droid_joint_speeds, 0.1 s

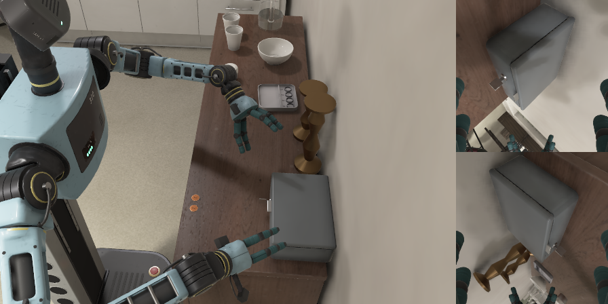R joints 25 65 -38 113 -97 33 9, 529 -174 160, 56 64 -53, -69 0 -73, 112, tips 19 -66 131, 19 67 131, -19 66 131, -19 -66 131. L joints 7 51 -11 111 -98 49 -3, 530 205 160, 56 -64 -53, 69 0 73, 112, tips 18 66 131, 19 -66 131, -19 -66 131, -19 66 131. Torso joints 719. Camera 498 -719 1052, -5 69 -72, 100 7 0

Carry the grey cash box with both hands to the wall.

done
